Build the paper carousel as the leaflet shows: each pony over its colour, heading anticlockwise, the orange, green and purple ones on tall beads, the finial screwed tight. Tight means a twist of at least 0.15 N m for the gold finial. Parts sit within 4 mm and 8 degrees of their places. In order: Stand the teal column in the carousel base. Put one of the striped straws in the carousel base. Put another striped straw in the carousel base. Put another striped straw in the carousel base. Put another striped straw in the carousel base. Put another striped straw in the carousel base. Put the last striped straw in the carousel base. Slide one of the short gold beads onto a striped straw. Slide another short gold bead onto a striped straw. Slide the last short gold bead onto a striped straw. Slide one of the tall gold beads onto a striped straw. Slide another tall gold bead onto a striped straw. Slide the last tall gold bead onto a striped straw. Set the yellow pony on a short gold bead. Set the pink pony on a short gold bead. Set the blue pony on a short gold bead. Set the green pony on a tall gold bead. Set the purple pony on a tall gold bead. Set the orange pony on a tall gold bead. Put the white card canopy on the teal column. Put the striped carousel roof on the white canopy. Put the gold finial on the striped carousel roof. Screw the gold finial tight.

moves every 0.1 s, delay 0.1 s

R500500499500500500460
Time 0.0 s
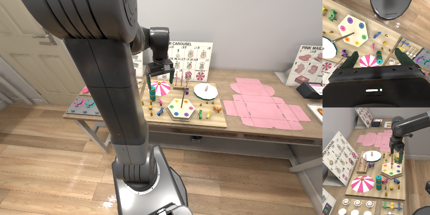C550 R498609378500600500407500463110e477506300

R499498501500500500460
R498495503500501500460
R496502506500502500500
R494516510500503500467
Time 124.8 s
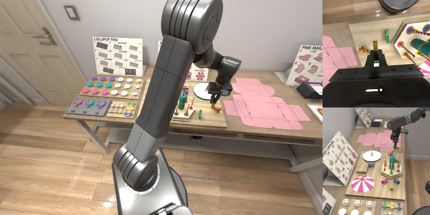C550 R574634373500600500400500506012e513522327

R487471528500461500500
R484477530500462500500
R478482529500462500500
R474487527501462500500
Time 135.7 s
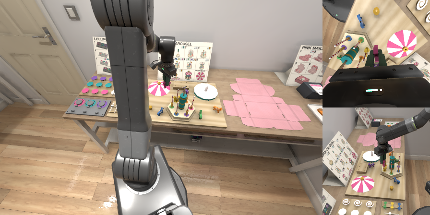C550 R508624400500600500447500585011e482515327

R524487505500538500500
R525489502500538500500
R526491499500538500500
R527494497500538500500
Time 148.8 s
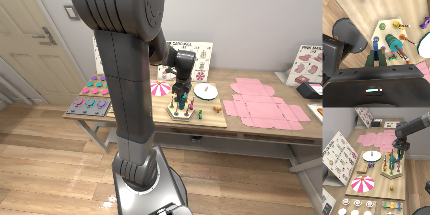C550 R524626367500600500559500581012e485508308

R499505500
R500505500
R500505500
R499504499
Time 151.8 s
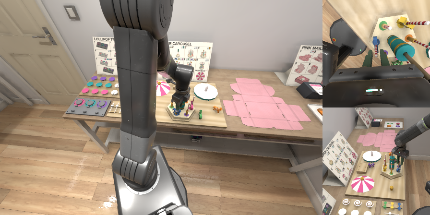C550 R525640366500600500564500577022e489511317

R534490470500524500500
R541495478500527499500
R546499492499530499500
R548502505499531500500
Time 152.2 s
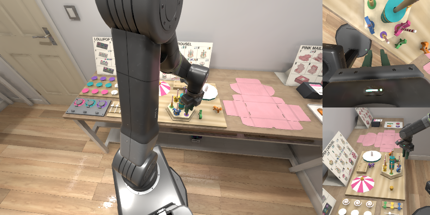C550 R539635355500600501586500552027e492510310

R543508520500530500500
R534514530500528499500
R523522532500524499500
R515529527500519499500
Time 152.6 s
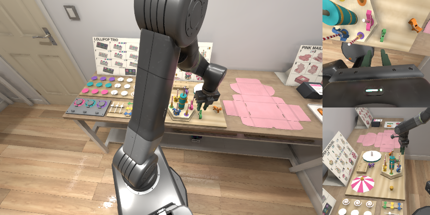C550 R557638362499600500600501510027e504516320

R508528517500512499500
R503522507500506499500
R500512501
hold
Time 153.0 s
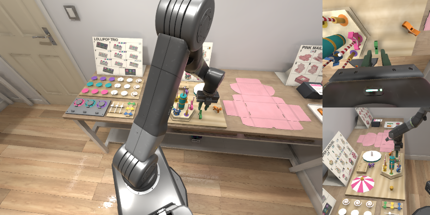C550 R562649369500600499599500490027e511523331

R499500499501500500500
hold
hold
R499506500
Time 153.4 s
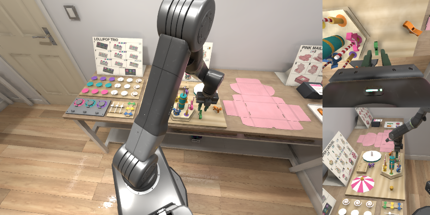C550 R562650369500600500599500489027e512523331

R500512500
R500517500
R499518500
R499515500
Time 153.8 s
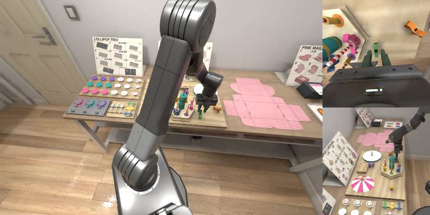C550 R562655369500600500599500489027e514525334

R499510500500500500482
hold
R499501499
hold
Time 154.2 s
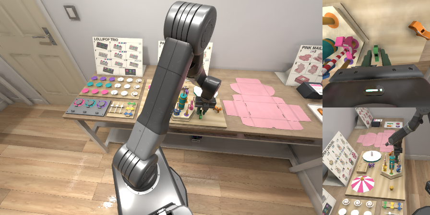C550 R562660369500600500599500489027e516528336

hold
hold
R500497499
R500488499500496500500
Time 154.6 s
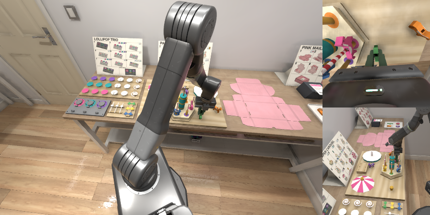C550 R562660369500600500599500489011e516528336

R499476499500490499500
R497464499500480499500
R496456498500470500500
R495457496500465500500
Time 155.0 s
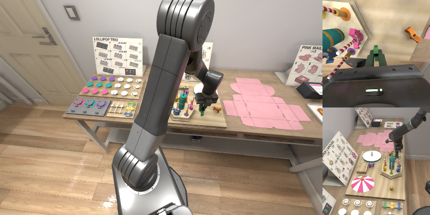C550 R561648369501600500599499511012e512523331

R493461494500463500500
R490466493500463500500
R488469492500463500500
R486473490499463500500
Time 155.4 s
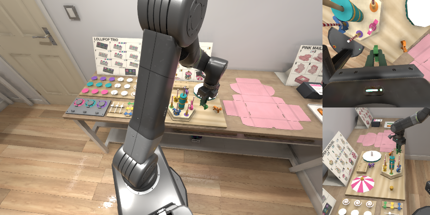C550 R558632367501600501579499561012e503516321

R483475489499463500500
R480479489499463501500
R478482489500463501500
R476485492500463500500
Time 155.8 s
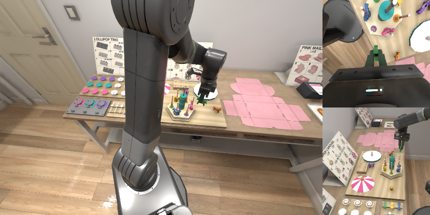C550 R551622363500600500534500594012e495511312

R474486494500463500500
R472489497500463500500
R471493500500463500500
R470496504500463500500
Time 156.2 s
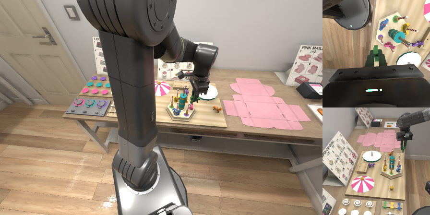C550 R539617361500600501480500598012e488508304

R469498507499464500500
R469499511500464500500
R469501514500463501500
R471502519500463501500
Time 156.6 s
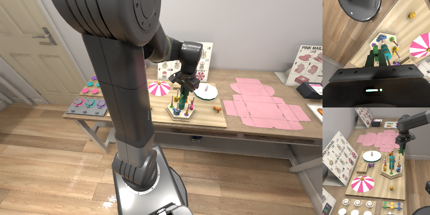C550 R527616365501600500431500573012e483507301

R472504525500464500500
R475507532500465500500
R479510536500467500500
R486514528500478500500
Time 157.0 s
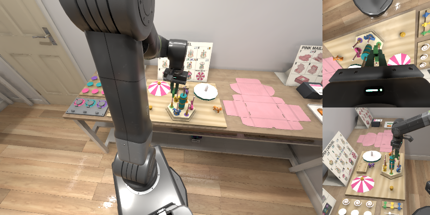C550 R516619377500600500404501527012e482508307

R492515516501489500500
R496509506501496501500
hold
hold
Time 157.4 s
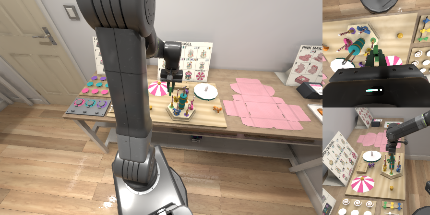C550 R512624384500600500401500511012e482510315

hold
R500500499
hold
R500500499
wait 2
R501500498
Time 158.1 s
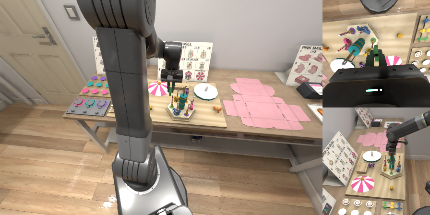C550 R513624383500600500401500511012e482510315

R503501497
R504501497
R504501498
R503501498
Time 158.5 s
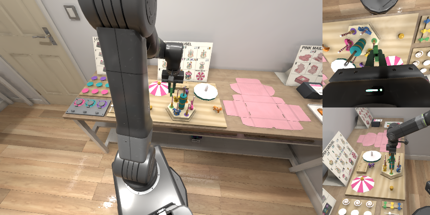C550 R514624383500600500401500511012e483510315

R503502497
R503503497
R503503498
R502504498
